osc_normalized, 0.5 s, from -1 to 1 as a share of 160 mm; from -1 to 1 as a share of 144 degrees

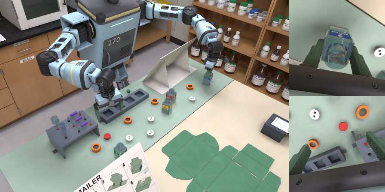R 501 -413 214, 0 0 -100, -24 -97 -1, 110. L 591 330 120, 0 0 -100, 27 -96 0, 49. Base. Camera 1202 -889 1044, -53 54 -65, 70 71 2

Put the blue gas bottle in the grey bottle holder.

[0.000, 0.000, 0.000, 0.000, 0.000, 0.000, -1.00, -0.218, -0.799, 0.276, 0.000, 0.001, -0.030, 0.29, 0.000, 0.000, 0.000]
